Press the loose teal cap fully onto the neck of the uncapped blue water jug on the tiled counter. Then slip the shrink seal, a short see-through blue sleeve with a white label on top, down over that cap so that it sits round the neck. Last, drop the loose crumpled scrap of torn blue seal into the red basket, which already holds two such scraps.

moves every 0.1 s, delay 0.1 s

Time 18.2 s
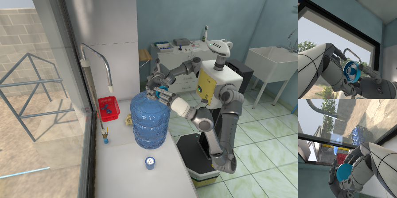C538 R512609406536479409417537458052t512511634i526577636m506581636r488575631e512668530 L514610403432508573553574541061t510502634i516396636m507453580r489457571e604703369

Rt503550485 L505499495
Rt503550485 L509500488
Rt503550485 L514502478
R502498503501500501500t503550485 L517505471499500499500t500502500i500497500
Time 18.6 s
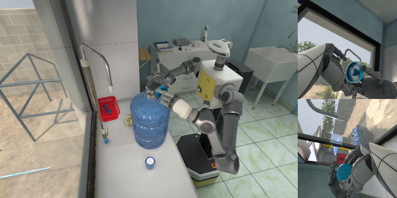C538 R511609407536479409417537458052t512511634i526577636m506581636r488575631e512668530 L516611399433508573553574541061t510502634i516396636m507453580r489457571e607702367

R502496508503500502500t503550485 L515513473496500498500t499506500i500494500
R501494515506500503500t503550485 L510521481492500496500i500494499e531494492
R500492525511500505500t503550485e486465529 L502532492488500494500t499504499
R500489532515499508500t503550485e485452537 L495541501484500492500t500501500i500499500
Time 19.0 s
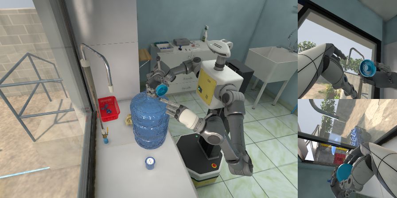C538 R512608410537485408416537461052t512511634i526577636m506581636r488575631e510665533 L521618388433516572556575536070t509508634i516390635m507453580r489457571e621700363

R501486537517499509500t503550485 L492546506482501491500
R502485538518499510500t502550485 L491547506481501490500
R502486537519499510500t502550485 L492547505481500490500
R502486536519499510500t502550485 L491548506481500491500
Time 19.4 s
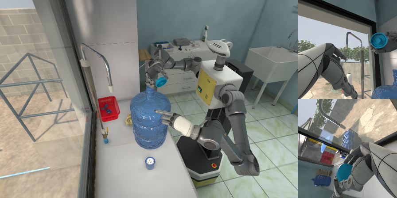C538 R512605424537512408412534469052t512511634i526577636m506581636r488575631e505646548 L517639389437541566565574517071t509508634i516390635m507453580r489457571e628698362

R502487536519500510500t502550485 L491548507481500491500
R501489536519500510500t502550485 L491548507481500490500
R499494533520501509500t502550485 L491548507482500490500
R497499529519502508500t502550485 L491549507482500491500
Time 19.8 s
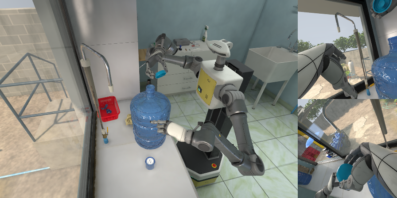C538 R512602439534540415407530477052t512511634i526577636m506581636r488575631e507627560 L513660391444565552575567498071t509508634i516390635m507453580r489457571e632696360

R495505524519504508500t502550485 L492551508482500491500
R494510521519506508500t502550485m501482494 L492551509481501491500
R494512520519506508500t502550485 L492552510481501490500
R493513520518506508500t502550485 L492552510482501490500
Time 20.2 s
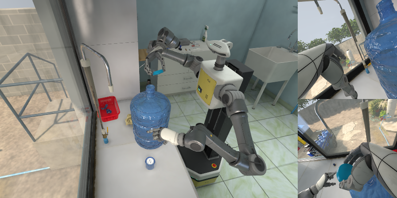C538 R509606449523564427403524491052t512511634i526577636m507581635r488575631e510615564 L510682393454582533582554481071t509508634i516390635m507453580r489457571e632694359

R493513521518506508500t502550485 L492552510482500491500e485509505
R494513520518506508500t502550486m499482495 L492553510482500491500e483514507
R494513520519506507500t502550486 L492553510482501491500e481515508
R494513519519506507500t502550485 L493553510482501491500
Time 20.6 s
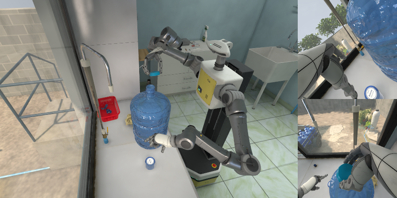C538 R505612457509582444401514504052t512510634i526577635m507581635r489575631e513607565 L507705396466593511588536469071t509508634i516390635m507453580r489457571e627697361

R494513518518506507500t502550485e508483495 L493550510483501492500
R494512516515505507500t502550485e509482498 L494545509485501492500
R496508513511504505500t502550485r501493498e509483499 L495533508488501494500
R498505509508502503500t502550485e507487499 L497521505492500497500
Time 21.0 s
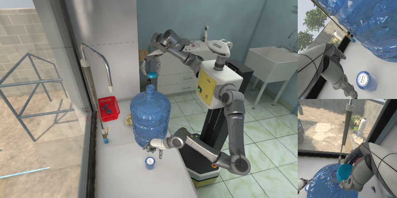C538 R502618465498594465401503513052t512510634i526577635m507581636r489575631e516600564 L504726398477597490591518461071t509508634i516390635m507453580r489457571e619703365

R500502505504501502500t501550485 L499509504496500499500
Rt501550485
Rt501550485 L501499501
Rt501550485
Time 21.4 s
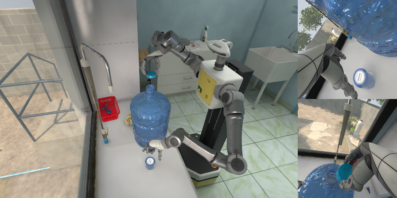C538 R501619467495595470401500515052t512510634i526577635m507581636r489575631e519597564 L503730399479597485591514461071t509508634i516390635m507453580r489457571e617705367

R501500501t501550485
R501503498498500500500t501550485
R500508493495500501500t501550485
R499515488492500501500t501550485i496472490r501494499
R498521485490500501500t501550485
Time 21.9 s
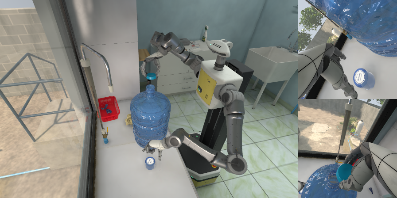C538 R501621464494594466401500515052t512510634i526577635m507581636r489575631e518598564 L504730399479597485591514461071t509508634i516390635m507453580r489457571e617705367

R498522487491500501500t501550485
R499520493494500501500t501550485r500493498
R501514498t501550485
R502508501498500500500t501550485
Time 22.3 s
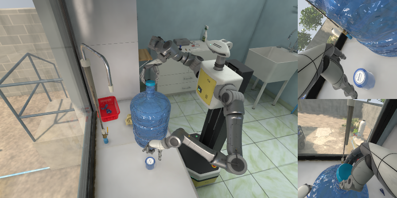C538 R500630459493590456401500515052t512510634i524577635m507581635r489575631e514605563 L503730399479597485591514461071t509508634i516390635m507453580r489457571e617705367

R501504501499500500500t501550485
Rt501551485
Rt501551485
Rt501550485
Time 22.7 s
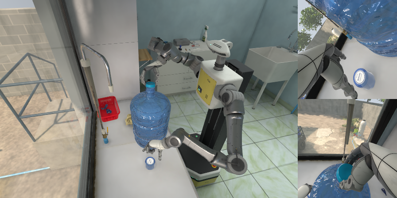C538 R500632458493589455401500515052t512510634i524577635m507581635r489575631e513607563 L503730399479597485591514461071t509508634i516390635m507453580r489457571e617705367

Rt501550485
R501500502t501550485
R501501502t501550485
R501502502t501551485
R501502502t500550485
R501502501t500550485
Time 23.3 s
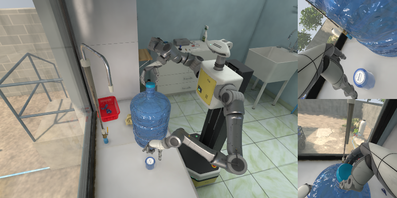C538 R500633458493589455401500515052t512510634i524577635m507581635r489575631e513608563 L503730399479597485591514461071t509508634i516390635m507453580r489457571e617705367

R501503501t500550485
R501504501t500550485
R501505501t500550486
R501499501t500550486
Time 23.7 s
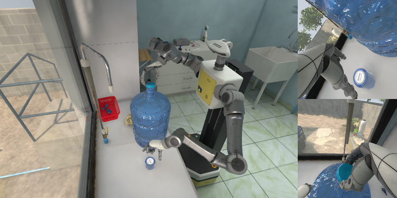C538 R500633459494589455401500515052t512510633i524577635m507581635r489575631e513608563 L504730399479597485591514461071t509508634i516390635m507453580r489457571e617705367

Rt500550486
Rt500550486
Rt500551486
Rt500551486
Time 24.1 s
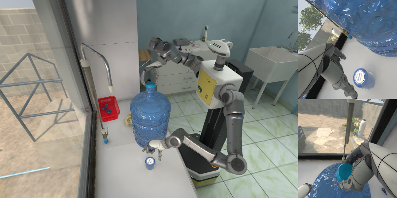C538 R500633458494589455401501515052t512510633i524577635m507581635r489575631e513608563 L503730399479597485591514461071t509508634i516390635m507453580r489457571e617705367

Rt500550486
R501500501t500551486
R500501499t499551486
R500502497t499551486
R500502496t499551486
R500502495t499551486
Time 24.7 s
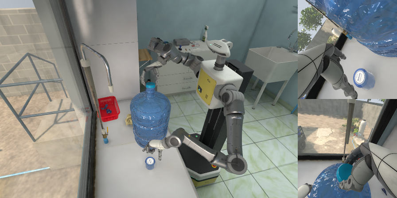C538 R500633458494589455401500515052t512510633i524577635m507580635r489575631e513608562 L504730399479597485591514461071t509508634i516390635m507453580r489457571e617705367

R499502495t499551486i498473491
R499501495t499551486
R499499494501500500500t499552485
R499499493503500500500t499552485
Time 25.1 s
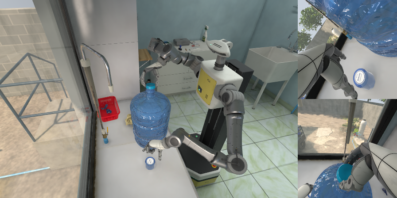C538 R500633457494590456401500515052t512509634i525576635m506580635r489574631e513608561 L504730399479597485591514461071t509508634i516390635m507453580r489457571e617705367

R499500493505500500500t499552485
R499501492506501500500t499552485
R499501492506500499500t505552485 L500500499
R499502493505500499500t505552485
